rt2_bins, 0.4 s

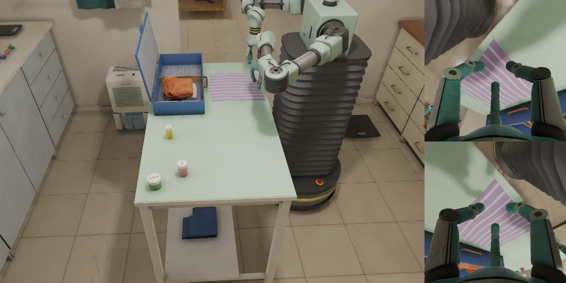R 344 -120 939, 1 11 -99, -24 97 11, 45, tips 0 -31 146, 26 15 146, -26 15 146. L 343 117 939, 0 -11 -99, 25 96 -11, 45, tips 0 31 147, 26 -15 147, -27 -15 147. Base. Camera 650 1597 1855, -3 -75 -66, -100 5 -1

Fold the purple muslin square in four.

0 127 129 128 129 128 129 174 128 128 128 128 128 128 128 128 128 127 128 127 128 128 127 175 128 128 128 128 128 128 128 128 128 128 128 128
